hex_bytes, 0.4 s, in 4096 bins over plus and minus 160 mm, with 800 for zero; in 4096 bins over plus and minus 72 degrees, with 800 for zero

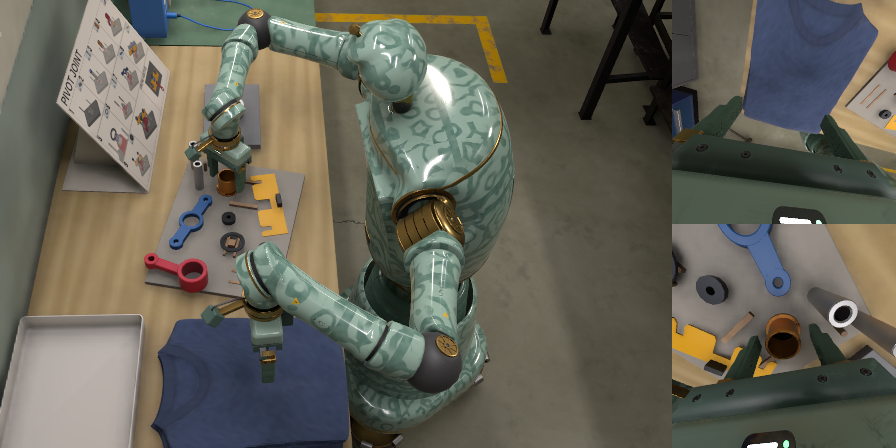R -157 1321 1208, 0 100 0, -81 0 58, 68. L -40 1139 669, 0 100 0, -15 0 99, 110. Base. Camera 2164, 5 77 64, 100 -7 0

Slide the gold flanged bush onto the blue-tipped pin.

8027FD7F8800800800B5D800800800800800800000800800800
